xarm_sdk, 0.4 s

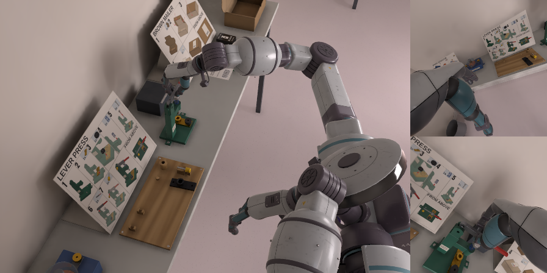R 700 -559 200, 17 -9 -98, 96 -22 19, 4, tips 21 45 153, 29 70 154, 5 69 154. L 391 88 346, 0 0 -100, -100 0 0, 119, tips 21 14 152, 30 -130 154, 6 -130 154. Base. Camera 497 734 1460, 4 -65 -76, -100 -6 -1
right.set_servo_cartesian([699.8, -559.0, 200.3, 169.1, 2.7, 76.6])
right.set_gripper_position(27)
right.move_thumb(21.5, 45.4, 152.8)
right.move_index(28.8, 70.1, 154.0)
right.move_middle(5.1, 69.2, 154.2)
left.set_servo_cartesian([391.4, 87.5, 345.8, 180.0, 0.0, -90.0])
left.set_gripper_position(850)
left.move_thumb(21.5, 13.6, 151.9)
left.move_index(29.9, -129.6, 153.6)
left.move_middle(5.8, -130.2, 154.5)
base.move(0.0, 0.0, 0.0)

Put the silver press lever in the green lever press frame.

right.set_servo_cartesian([701.2, -558.9, 195.5, 173.7, 2.7, 76.8])
right.set_gripper_position(0)
right.move_thumb(22.7, 66.6, 144.8)
right.move_index(28.8, 56.0, 148.3)
right.move_middle(6.3, 60.5, 150.0)
left.set_servo_cartesian([391.3, 87.6, 346.0, 180.0, 0.0, -90.0])
